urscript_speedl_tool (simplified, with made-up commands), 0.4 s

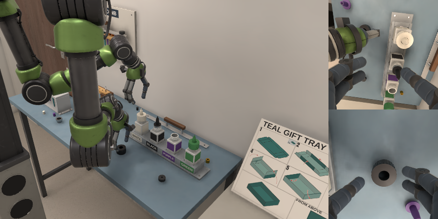R -171 755 988, 0 100 0, -53 0 -85, 56, tips 0 -37 146, 12 36 147, -12 36 147. L -98 555 1044, 4 99 -11, 65 6 75, 52, tips 0 35 145, 12 -34 147, -12 -34 146. Base. Camera 804, 1 50 86, 100 -3 0

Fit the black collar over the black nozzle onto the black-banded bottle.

right: speedl(in_tool([-0.001, 0.000, 0.000, 0.00, 0.00, 0.00]), a=5)
right: rq_move(140)
right: set_thumb([0.000, 0.000, 0.000])
right: set_index([0.000, 0.000, 0.000])
right: set_middle([0.000, 0.000, 0.000])
left: speedl(in_tool([0.229, -0.017, 0.016, -0.11, 0.08, -0.41]), a=5)
left: rq_move(150)
left: set_thumb([0.000, 0.000, 0.000])
left: set_index([0.000, 0.000, 0.000])
left: set_middle([0.000, 0.000, 0.000])
set_base([0.000, 0.000, 0.000])
